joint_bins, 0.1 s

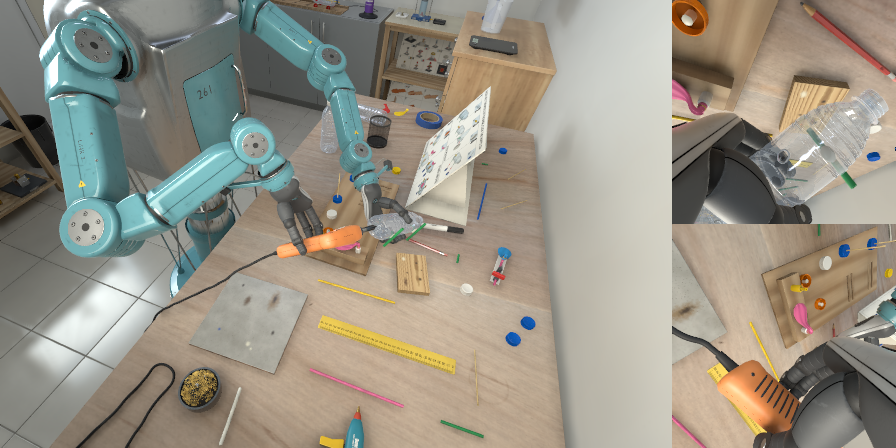R joints 40 43 -33 121 -141 93 118, 502 -277 969, 58 -53 -62, 11 80 -59, 39, tips 15 19 124, 21 73 125, 5 74 125. L joints 73 4 -105 55 3 -12 -69, 665 -74 889, 90 -44 9, 12 42 90, 30, tips 15 -23 123, 21 -68 125, 4 -68 125. Torso joints 326. Base. Camera 666 -668 1471, -19 67 -72, 94 34 7

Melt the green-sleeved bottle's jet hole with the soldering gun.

128 128 128 128 128 128 128 63 128 128 128 128 128 128 128 128 128 128 128 128 128 128 128 128 40 128 128 128 128 128 128 128 128 128 128 128 128 128
